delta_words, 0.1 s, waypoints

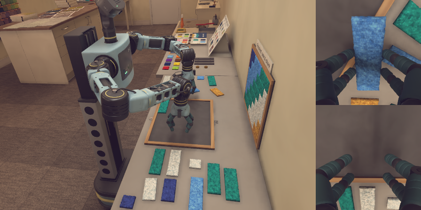R 58 650 827, -3 100 2, 98 4 -19, 51, tips 19 -34 131, 19 34 131, -19 34 131, -19 -33 131. L 132 649 1176, 0 100 0, -35 0 94, 43, tips 19 30 131, 19 -30 131, -19 -30 131, -19 30 131. Base. Camera 711, -4 53 85, 100 7 0

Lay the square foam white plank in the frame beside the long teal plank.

R right 29 up 1 near 108 tipleft 2 close 1t500500500i500500500m500499500r500500500 L left 24 near 30 cw 18 close 14t500496499i500506499m500506499r500494499 B500500500
